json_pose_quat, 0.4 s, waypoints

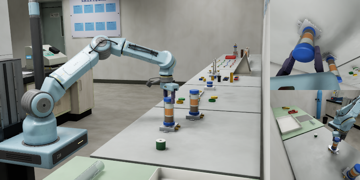R 542 387 149, -1 1 -100, -77 64 1, 50. Camera 967 -1145 498, -35 92 -18, 93 36 -3
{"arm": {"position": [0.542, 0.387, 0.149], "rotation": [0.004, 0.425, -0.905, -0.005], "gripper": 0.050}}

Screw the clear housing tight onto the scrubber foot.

{"arm": {"position": [0.562, 0.395, 0.148], "rotation": [0.005, -0.010, -1.000, -0.001], "gripper": 0.045}}
